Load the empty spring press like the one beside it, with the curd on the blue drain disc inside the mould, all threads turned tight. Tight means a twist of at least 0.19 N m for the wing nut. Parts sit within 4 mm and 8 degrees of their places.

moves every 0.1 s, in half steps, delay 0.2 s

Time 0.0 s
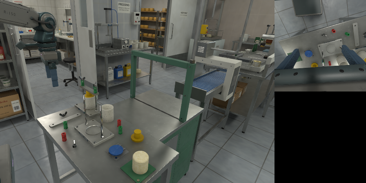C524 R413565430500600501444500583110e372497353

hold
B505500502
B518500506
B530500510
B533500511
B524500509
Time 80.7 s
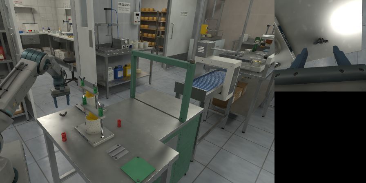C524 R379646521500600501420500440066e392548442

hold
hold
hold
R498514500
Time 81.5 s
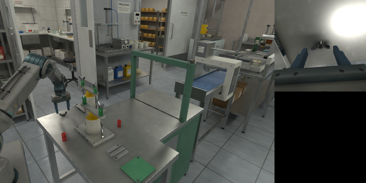C524 R378655521500600501424501435066e392553445

R502518500
hold
R500504500
R500500500500500500460
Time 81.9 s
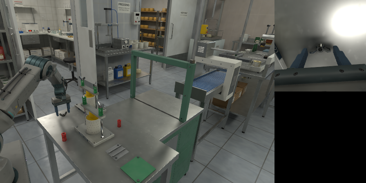C524 R378659521500600501424501435066e392556446

R500500500500500500460
R500500500500500500460
R500500500500500500490
R500500500500500500490
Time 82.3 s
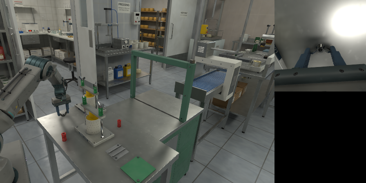C524 R378659521500600501424501435051e392556446

R500500500500500500490
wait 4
R502470498
R504440496
R510422492500502500500
R520418486500510500500
R538412474498530500500
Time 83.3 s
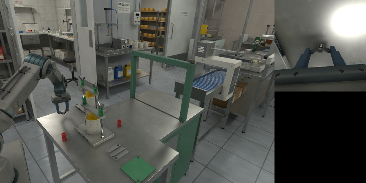C524 R379653521500600501424501435051e392552444

R554408464498550500500
R566410457500560500500
R572416453500562500500
R576418451498562500500
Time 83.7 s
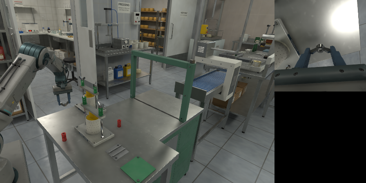C524 R388632515500600501409501458051e396534433

R576418451498562500500
R576418453500562500500
R574418451500562500500
R574420453500560500500
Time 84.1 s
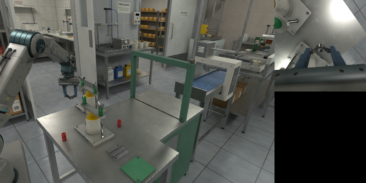C524 R405614504500600501400500504051e399522421

R572424455498558500500
R562440461498554500500
R550464468500548500500
R530498480500542500500
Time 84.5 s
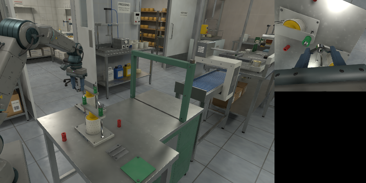C524 R419598495500600501409500542051e400516412

R516524490500534500500
R506522498500518500500
R502508498500506500500
hold
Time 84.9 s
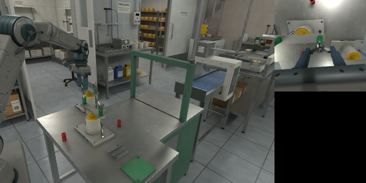C524 R427596490500600501428500569051e401514410

hold
hold
R500504502
R498510502
R498512500
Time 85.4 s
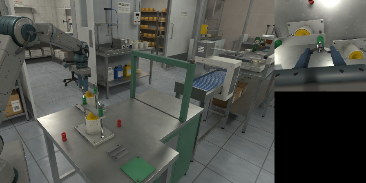C524 R427598490500600501430500571051e401514410

R500512498
R500510500
R500510500
R500512500
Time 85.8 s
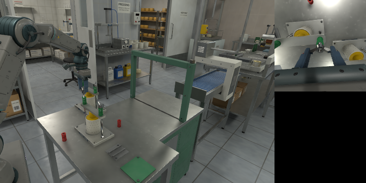C524 R427600490500600501430500571051e401514410

R500512498
R500510500
R500510500
R500510500
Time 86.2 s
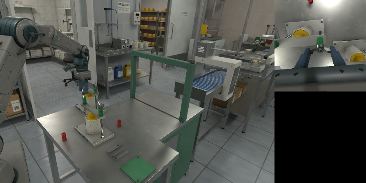C524 R427602490500600501430500571051e401515411

R500508500
R500508500
R500510500
R500510498
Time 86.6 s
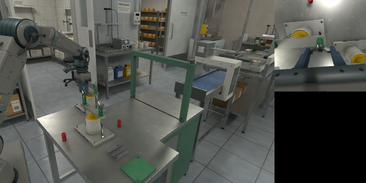C524 R427605491500600501430500571051e402516412

R502510500
R502500500
hold
hold
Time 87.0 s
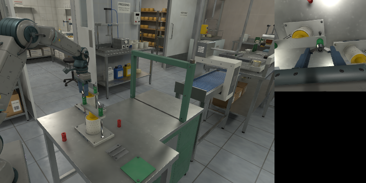C524 R427605490500600501430500571051e402516412

hold
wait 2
R502500500500500500512
hold
hold
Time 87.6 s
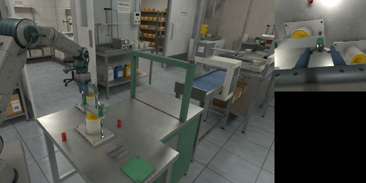C524 R427605490500600501430500571051e402516412

hold
R492500492
R478498478
R482496470
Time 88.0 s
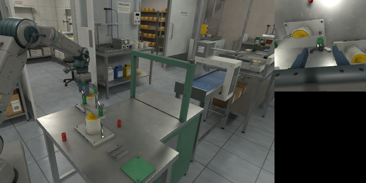C524 R427605490500600501430500571063e402516412

R506496472
R526498492498500500500
R532500522
R538502534
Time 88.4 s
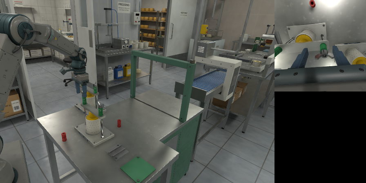C524 R427604485501600501430500571063e401513408

R552502520
R554502492
R542500464
R518498450
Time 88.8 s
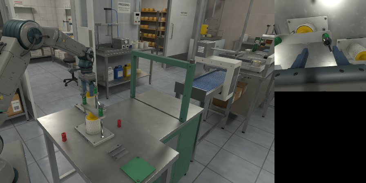C524 R435605490500600500429500571063e404517412

R494498444
R468500456
R448500480
R446500510
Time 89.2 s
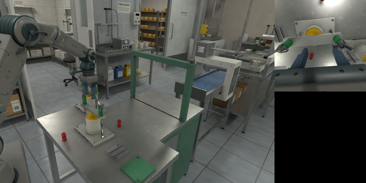C524 R437605480501600501430500571063e405513406

R458500536
R480500550
R504500556
R530502544
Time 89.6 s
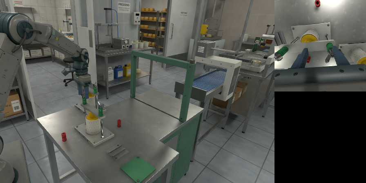C524 R428605483501600500430501571062e401511406

R552502520
R554500490
R542500462
R518498448
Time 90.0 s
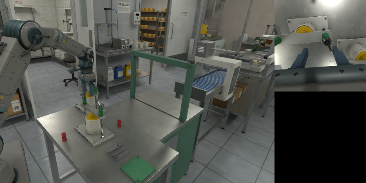C524 R435605490500600500429500571063e404517412

R492498444
R466498458500500500500
R448500482
R446500510
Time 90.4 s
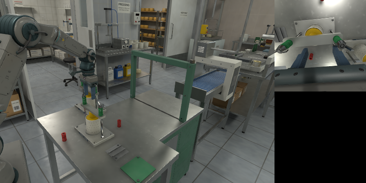C524 R436605479501600501430500571063e404511405

R458500536
R480502550
R506502554
R532502542
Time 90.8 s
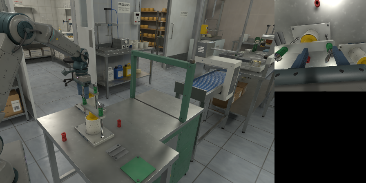C524 R428605483501600500430500571062e401511406

R552500520
R554500490
R544500462
R518498448
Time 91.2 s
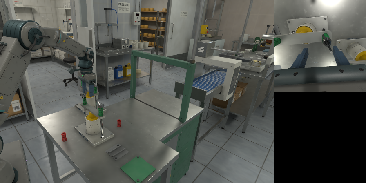C524 R435605490500600500429500571063e405517412

R492498444
R466498458
R448500482
R446500512
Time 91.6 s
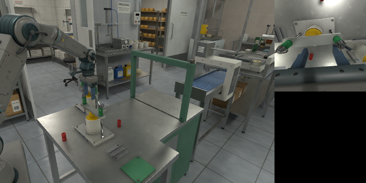C524 R437605480500600501430500571063e405513406

R458500538
R482502550
R508502554
R534502542
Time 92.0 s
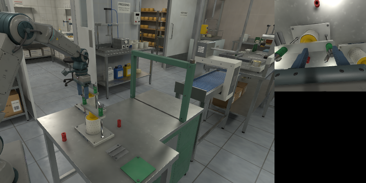C524 R428605483501600500430500571062e401512406

R554500518
R554500488
R542500462
R518498448
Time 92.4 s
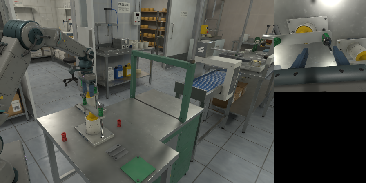C524 R435605490500600500429500571063e405517412

R490498444
R464498460
R446500484
R444500512
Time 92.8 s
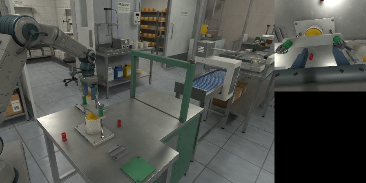C524 R437605480500600501430500571063e405513406

R452500534
R472500542
R504500538
R518500528
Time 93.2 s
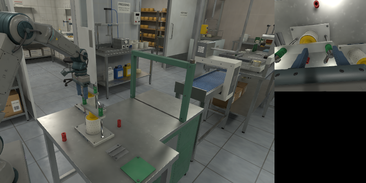C524 R427605483500600500430500571063e401511405

R516500520
hold
hold
hold
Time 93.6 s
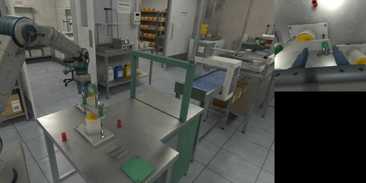C524 R427605485500600499429501570062e402514410

R500500504
R490496496
R490476492
R498452492502502498540
R508436488502502500540
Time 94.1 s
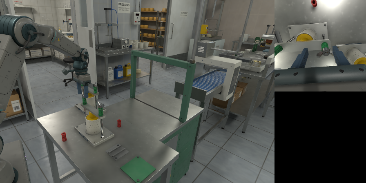C524 R426605485500600500429500571063e401512407

R514430478500500500540
R520430466500500500511
R524436460
R520452466
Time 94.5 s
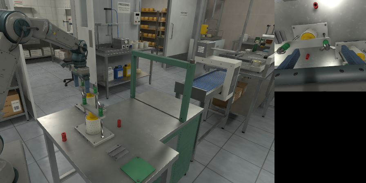C524 R427593482500600501429500571108e400509402

R514468476
R508484488
hold
hold
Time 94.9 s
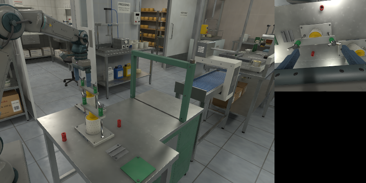C524 R432582475500600501430500571110e399506395

R500500500
hold
hold
hold
